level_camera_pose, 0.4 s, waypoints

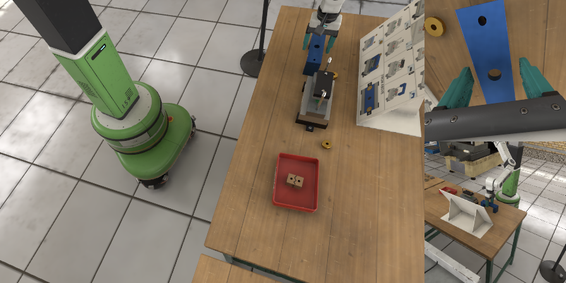R 334 677 760, 0 100 0, -95 0 32, 73. Base. Camera 1561, -7 87 48, 100 8 0
R584669440500600500405500532073 B500500500

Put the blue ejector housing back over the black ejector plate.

R584669440500600500405500532033
